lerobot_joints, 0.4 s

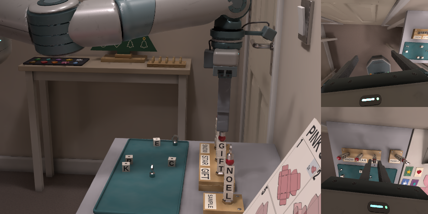R joints 84 51 -73 63 -99 99 -155, 702 -524 145, 0 0 -100, -25 -97 0, 24. L joints 109 7 -94 63 108 -97 57, 691 -3 314, 0 0 -100, 0 -100 0, 128. Torso joints 650. Camera 485 -1440 468, 8 95 -29, 100 -9 0
{"right_j1.pos": 83.6, "right_j2.pos": 51.1, "right_j3.pos": -73.0, "right_j4.pos": 63.2, "right_j5.pos": -99.1, "right_j6.pos": 98.7, "right_j7.pos": -154.9, "right_grip.pos": 18, "left_j1.pos": 109.2, "left_j2.pos": 7.0, "left_j3.pos": -93.9, "left_j4.pos": 63.3, "left_j5.pos": 107.6, "left_j6.pos": -97.1, "left_j7.pos": 56.8, "left_grip.pos": 100, "t1.pos": 649.9}

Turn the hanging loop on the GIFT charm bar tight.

{"right_j1.pos": 83.8, "right_j2.pos": 51.0, "right_j3.pos": -73.2, "right_j4.pos": 62.9, "right_j5.pos": -99.0, "right_j6.pos": 98.7, "right_j7.pos": -160.5, "right_grip.pos": 18, "left_j1.pos": 109.2, "left_j2.pos": 7.0, "left_j3.pos": -93.9, "left_j4.pos": 63.3, "left_j5.pos": 107.6, "left_j6.pos": -97.1, "left_j7.pos": 56.8, "left_grip.pos": 100, "t1.pos": 649.9}
